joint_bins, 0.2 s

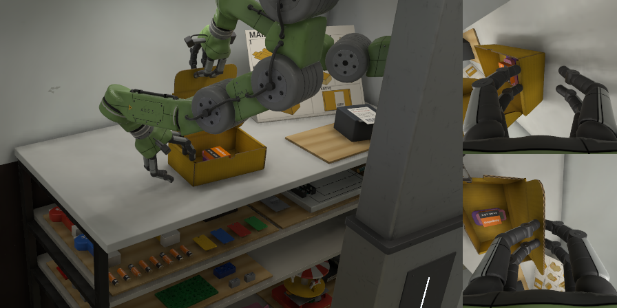R joints -33 4 60 48 17 -105 63, 601 61 257, 50 0 -87, 87 0 50, 0, tips 19 -6 146, 18 9 146, -18 9 146, -18 -7 146. L joints 20 1 42 37 75 -116 -73, 492 189 57, 0 -63 -78, 1 78 -63, 60, tips 19 37 146, 18 -39 147, -18 -38 147, -18 38 146. Torso joints 819. Base. Camera -754 900 826, 73 -51 -45, -54 -84 8

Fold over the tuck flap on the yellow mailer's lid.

128 128 128 128 128 128 128 0 128 128 128 128 128 128 128 128 128 128 128 128 128 128 128 128 128 128 128 91 128 128 128 128 128 128 128 128 128 128 128 128 128 128 128 128
